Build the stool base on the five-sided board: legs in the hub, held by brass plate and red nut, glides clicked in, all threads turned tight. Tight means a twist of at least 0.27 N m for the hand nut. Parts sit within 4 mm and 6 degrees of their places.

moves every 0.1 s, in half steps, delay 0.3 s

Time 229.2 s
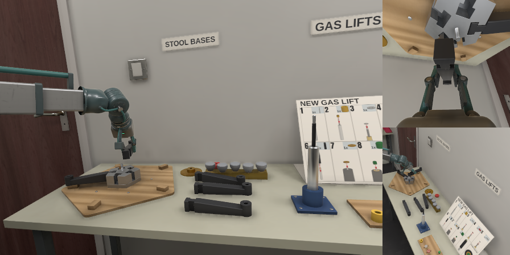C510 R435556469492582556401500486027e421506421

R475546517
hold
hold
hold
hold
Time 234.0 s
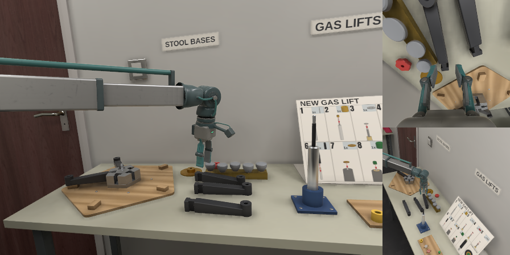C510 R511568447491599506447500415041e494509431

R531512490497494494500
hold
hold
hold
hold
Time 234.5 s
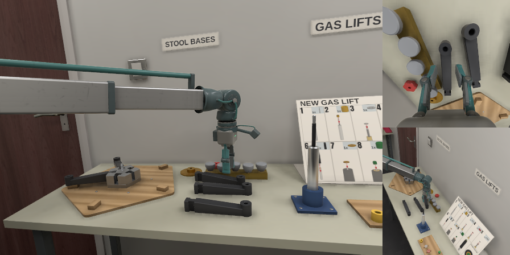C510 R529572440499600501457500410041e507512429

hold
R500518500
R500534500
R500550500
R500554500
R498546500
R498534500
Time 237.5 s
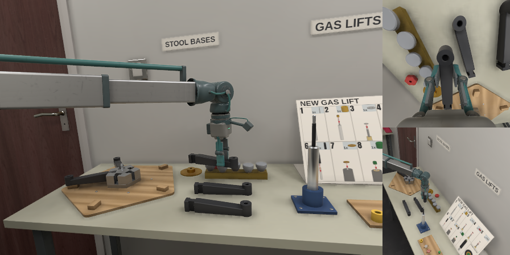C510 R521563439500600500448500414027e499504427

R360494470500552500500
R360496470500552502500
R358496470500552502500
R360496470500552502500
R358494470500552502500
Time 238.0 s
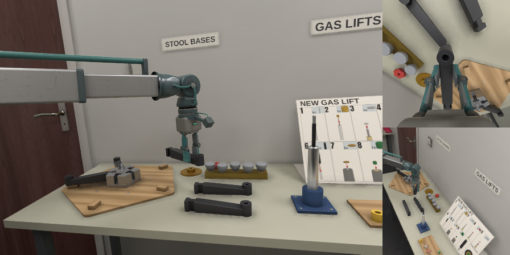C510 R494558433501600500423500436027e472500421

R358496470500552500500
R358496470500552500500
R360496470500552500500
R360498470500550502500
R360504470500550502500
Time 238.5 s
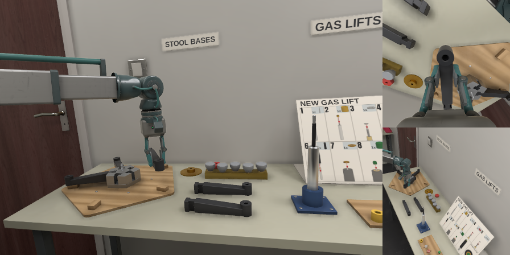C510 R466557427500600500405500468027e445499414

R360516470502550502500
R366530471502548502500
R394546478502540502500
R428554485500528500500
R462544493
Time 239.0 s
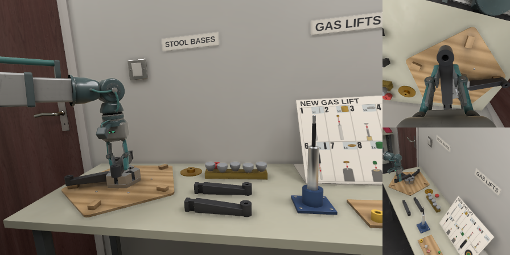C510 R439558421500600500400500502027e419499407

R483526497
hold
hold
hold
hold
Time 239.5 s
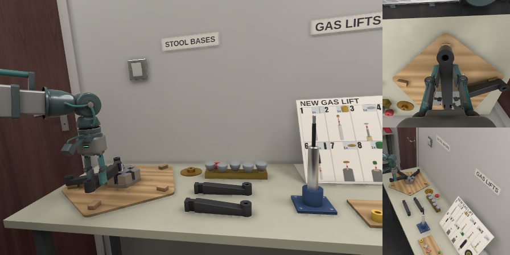C510 R424567418500600500402500521027e405506403

hold
R500506498
R500514498502500500500
R500522498
R500528500
R500534500
R500538500
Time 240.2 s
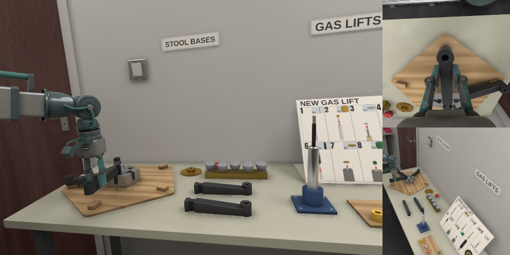C510 R424568418500600500402500521027e405507402

R500536500
R500530500
hold
hold
hold
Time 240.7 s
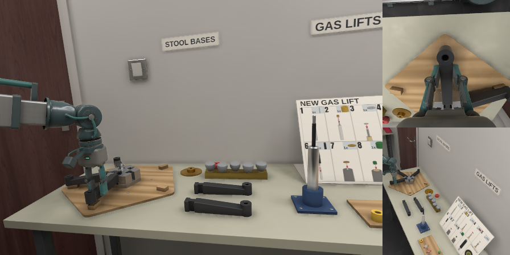C510 R424575418500600501402500521027e405512402

hold
R500502500500500500514
hold
hold
hold
hold
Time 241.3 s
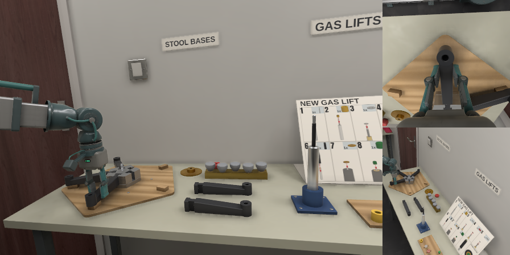C510 R424577418500600500402500521031e405514403

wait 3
R500474500
R504450499500502500500
R527434501506512499500
R554436504510526498500
R579454507513538495500
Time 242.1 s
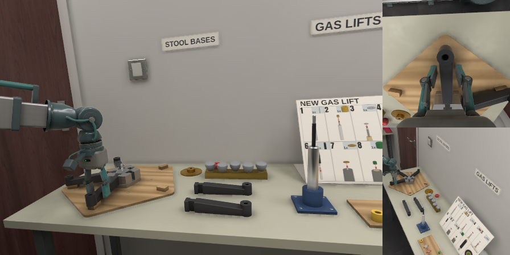C510 R424575418500600500402500521042e405514403

R591474509515544495500
R598490510517548493500
R600498509517548491500
R603502509516550489500
R602504509516550489500
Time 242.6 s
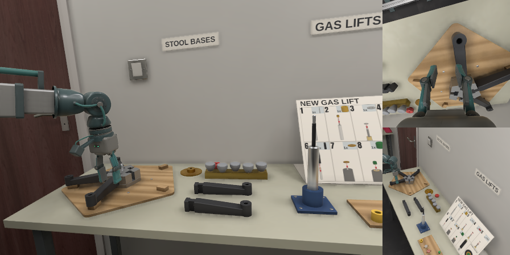C510 R436566419503600507408500540041e413505401

R602506509516550487500
R602506509514550487500
R603508509513550485500
R603506509511550484500
R603506507511548484500
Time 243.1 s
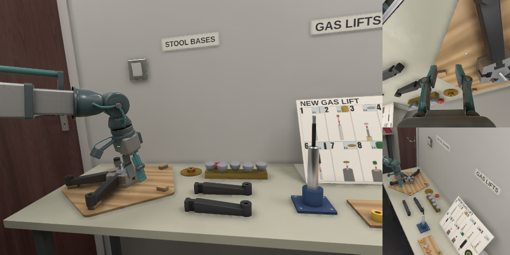C510 R456566421514598515427500569041e426507399

R601506507509548482500
R603506507509550482500
R601506507509550482500
R601506507506550480500
R601506507504550481500
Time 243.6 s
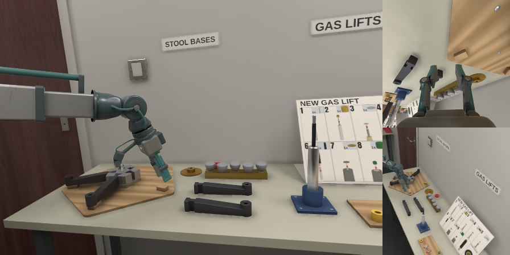C510 R476567423530594515454500589041e437510401

R601508507504550481500
R603508507503550481500
R601508507502548479500
R599508506500548480500
R587512506499542482500
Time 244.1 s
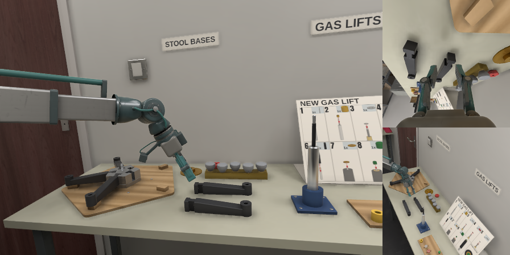C510 R496569424545589506487500599041e448513407

R570512503497534486500
R545510502498522492500
hold
hold
hold
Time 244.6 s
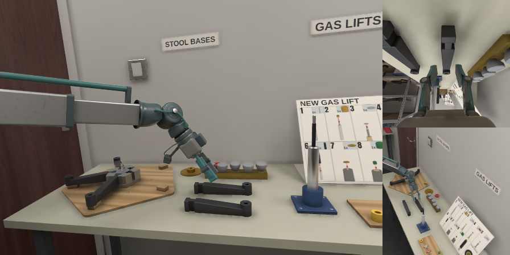C510 R514571425555583491516500599041e461519417

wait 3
R500518502
R500534502500500498500
R500552502
R500556502
R500546502
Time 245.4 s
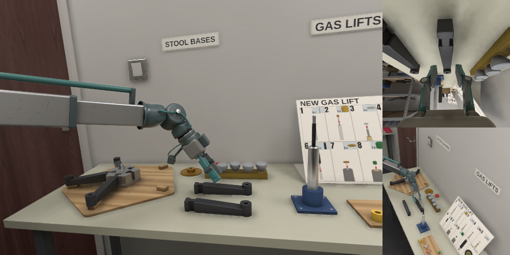C510 R516572425555583489519500598041e463520418

R500532502
hold
hold
hold
R500500500500500500460
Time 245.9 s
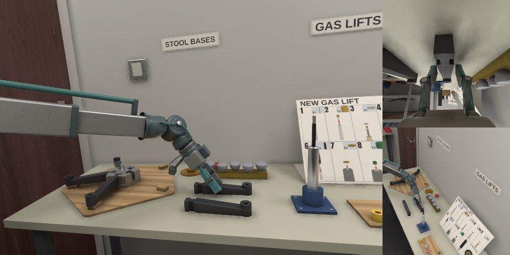C510 R516581425556582489519500598042e463528419

hold
hold
hold
hold
hold
hold
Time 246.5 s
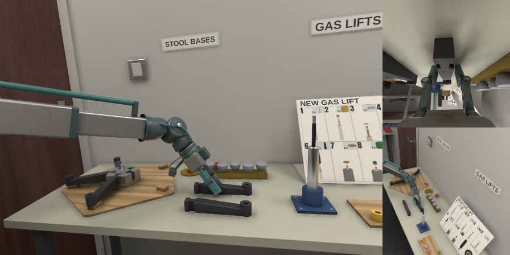C510 R516582425556582489519500598033e463529419

hold
R500478500
R496454501
R478426504500504500500
R455414511500508500500
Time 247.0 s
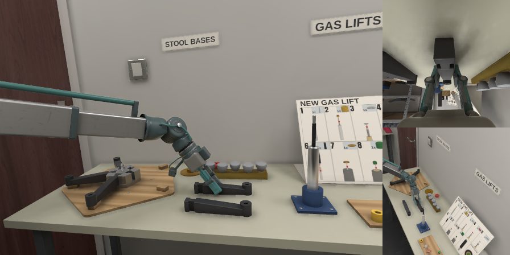C510 R516582425556582489519500598027e463529419

R423422521500512500500
R396442530500516500500
R378462535500518500500
R369476539500520500500
R367484538500520500500
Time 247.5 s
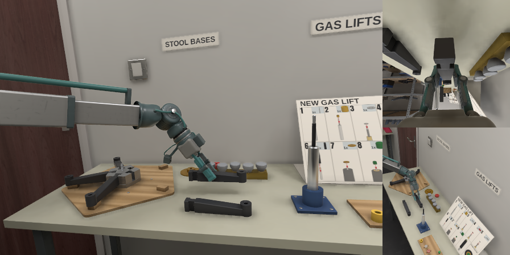C510 R510570427555582487522500597027e458518421

R367490538500520500500
R367494538500520500500
R365496538500520500500
R367500538500520500500
R371502537500520500500
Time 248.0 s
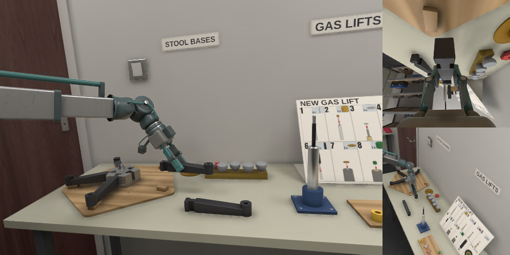C510 R485564434553582480535500594027e436513430

R390508531500518500500
R413512525500514500500
R446512514
hold
hold
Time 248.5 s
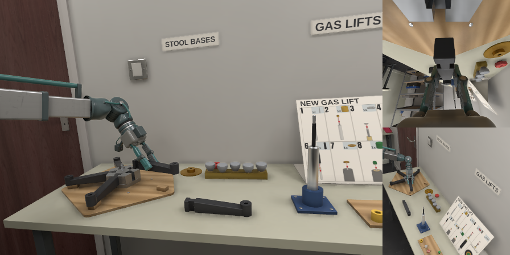C510 R459564442550582473547500588027e415513438

hold
hold
hold
hold
R500506502
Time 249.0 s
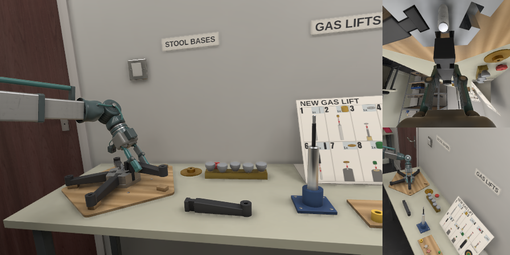C510 R453566443549582472550500586027e409515441

R498516502
R498524502
R500528502
R500534502
R500538500
R500536500
R500530500
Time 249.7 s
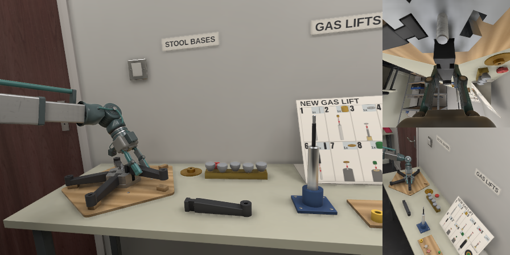C510 R453570444549582472550500586027e409517441

R500520500
hold
hold
R498500500
hold
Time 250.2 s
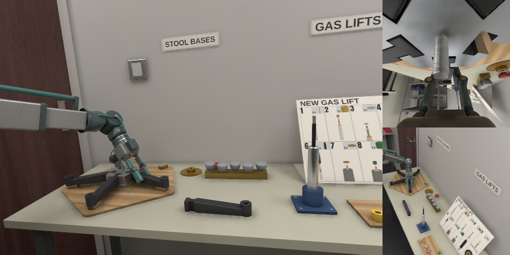C510 R453576444549582472550500586027e409523441

hold
R500502500500500500514
hold
hold
hold
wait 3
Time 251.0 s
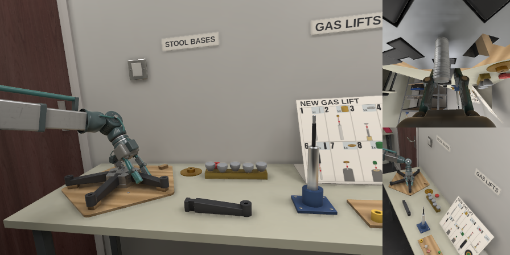C510 R453576444549582472550500586037e409524441

hold
R500476500
R504452497500498500500
R526436479500496500500
R553438455500492500500
R581458432500490500500
R598476418500486500500
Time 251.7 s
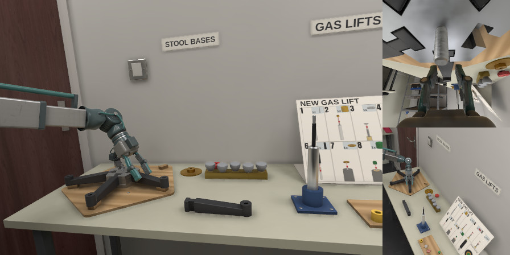C510 R453572444549582472550500587042e409521441

R607494410500486500500
R613502407500484500500
R613508407500484500500
R613512407500484500500
R613512407500486500500
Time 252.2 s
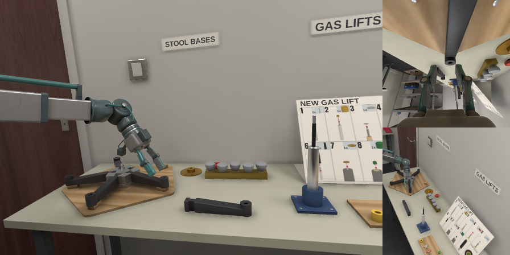C510 R470566430551583476543500590042e421514429

R613514407500486500500
R611514408500486500500
R607516410500484500500
R593518421500486500500
R574518437500490500500
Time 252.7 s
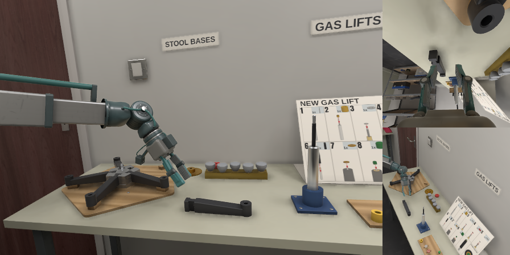C510 R492568412553583481533500594042e439516411

R547514460500494500500
hold
hold
hold
hold
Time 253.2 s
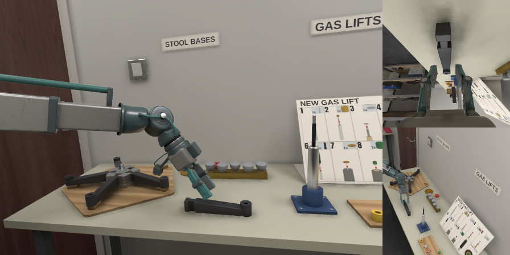C510 R508571398553583486526500597042e455519397

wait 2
R500516502
R500534502
R500550502
R500554500
R500544500
R500530500
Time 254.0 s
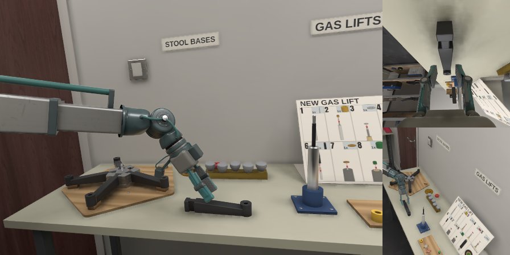C510 R508573398554583486526500597041e456521396

R500516500
hold
hold
R500502500500500500460
hold
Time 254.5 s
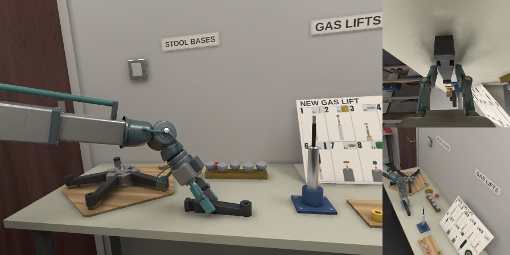C510 R508581398554583486526500597042e456528396

hold
hold
hold
hold
hold
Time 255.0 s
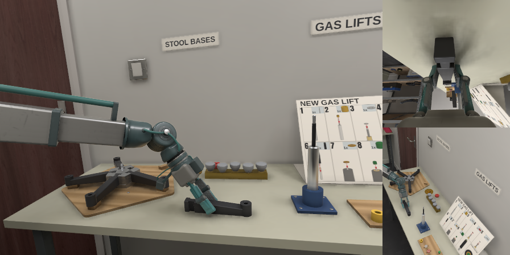C510 R508582398554583486526500597029e456528396

hold
R500476500
R496452503
R483424519500492498500
R465412543500484498500
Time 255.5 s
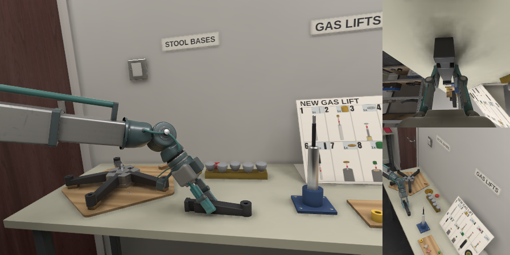C510 R508582398554583486526500597027e456528396

R444424572500472498500
R426444593500464500500
R414466606500458500500
R412478613500456500500
R410486615500456500500
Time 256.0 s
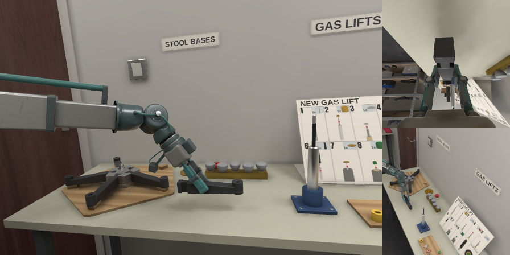C510 R503568405555583491517500599027e451517398

R408490615500456500500
R408492615500456500500
R406494616502454500500
R408494615502454500500
R406496616502454500500
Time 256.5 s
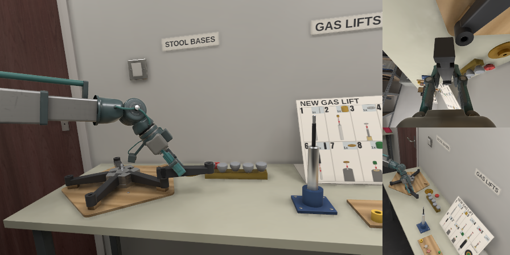C510 R485565427555583507487500599027e435513409

R406496616500454500500
R406496616500456500500
R408500615500456500500
R409502611500456500500
R423510596500462500500
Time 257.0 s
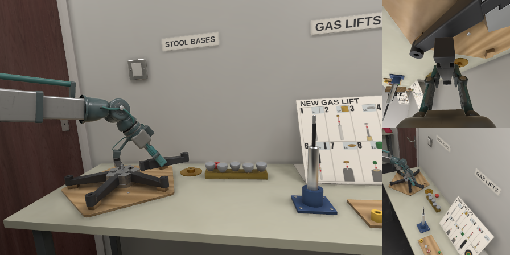C510 R467564450551583524457500590027e421512419

R439512575502470500500
R462512546502482502500
R480506524
hold
R498500502500498500500
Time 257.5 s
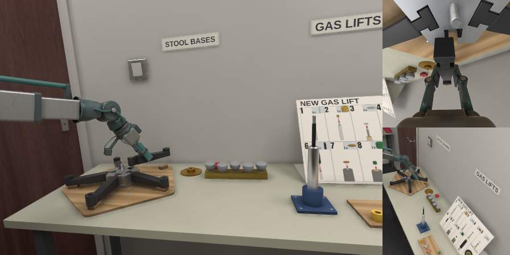C510 R451565470543583536436501576027e411513431

hold
hold
hold
R500506498
R500516498
R500524498
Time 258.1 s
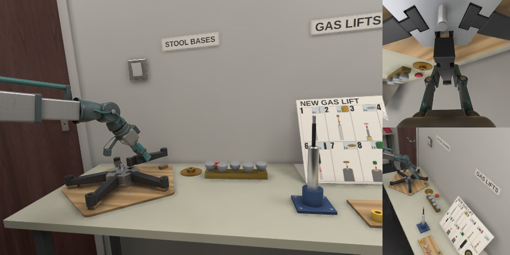C510 R450566472541583537433500574027e410514432

R500528498
R500532500
R500538500
R500536500
R498532498
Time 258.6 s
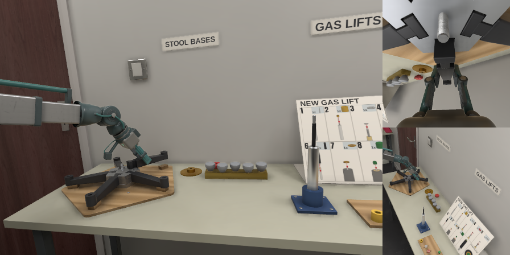C510 R450570472541583537433500575027e410517432

hold
R500508500
R500502500
hold
hold
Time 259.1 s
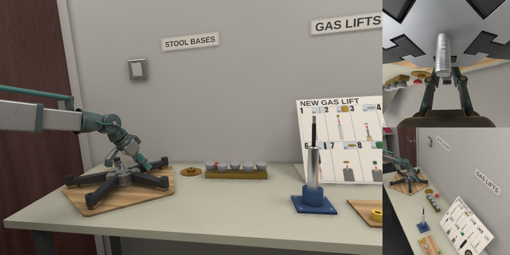C510 R450576472541583537433500575027e410523432

R500502500500500500514
hold
hold
hold
hold
hold
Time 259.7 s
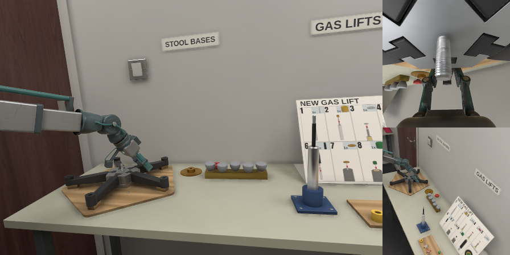C510 R450576472542583538433500575041e410523432

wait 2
R500478500
R504456499500500500506
R529440501
R560442503500498500500
R595464506
R618490508500496500500
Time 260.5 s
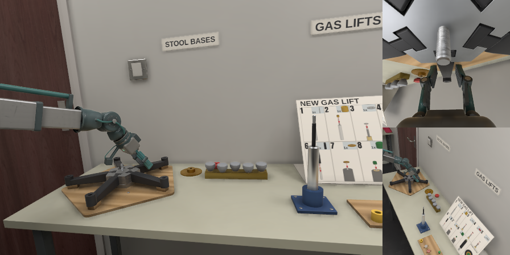C510 R450573472542583538433500574042e410521432

R632512507
R636522507500496498500
R636528507502496498500
R629532506502496498500
R613532505
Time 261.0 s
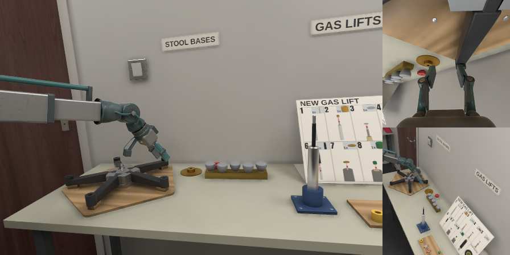C510 R470568473541583538432500573048e426516434

R588530504
R555520502500498500500
hold
hold
hold
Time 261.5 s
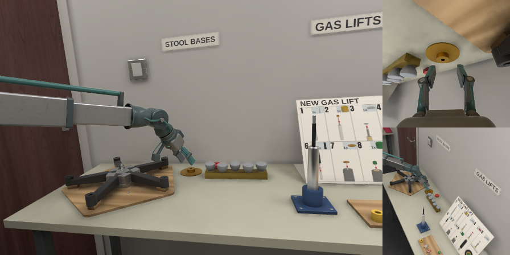C510 R492574474541582540430500572048e449522436

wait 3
R500512500
R498522500
R498532500
R500534500
R500528500
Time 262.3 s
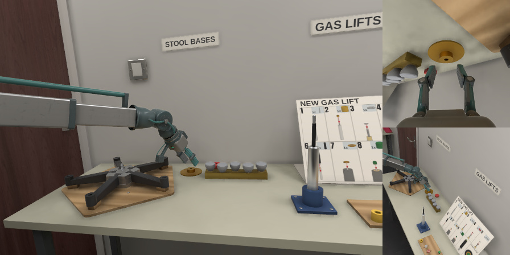C510 R494575474540582540430500571048e452523436

R500520500
hold
hold
hold
R500500500500500500460
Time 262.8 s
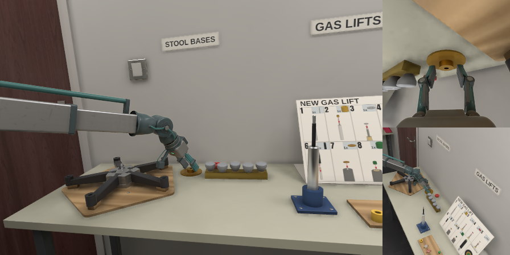C510 R494581474540582540430500571048e452528436

R500500500500500500460
R500500500500500500460
hold
R500500500500500500460
hold
hold
